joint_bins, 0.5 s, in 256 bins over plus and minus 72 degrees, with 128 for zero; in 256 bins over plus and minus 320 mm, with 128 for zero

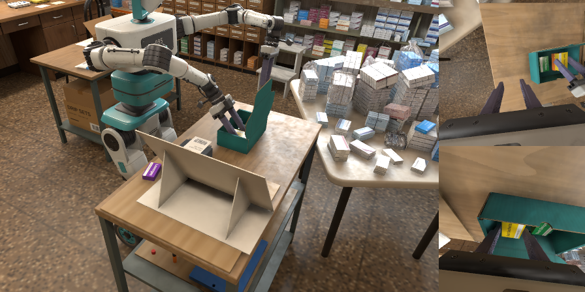R joints 104 5 -125 99 -127 60 109, 555 4 47, 64 4 -77, -6 100 0, 61. L joints 103 53 -96 82 -73 89 -147, 522 293 171, 1 -21 -98, 5 -98 21, 45. Torso joints 387. Base. Camera 1050 -1058 811, -40 71 -58, 86 51 3

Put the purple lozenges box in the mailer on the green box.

143 134 135 151 138 140 135 122 128 128 128 128 128 128 128 90 127 128 128 128
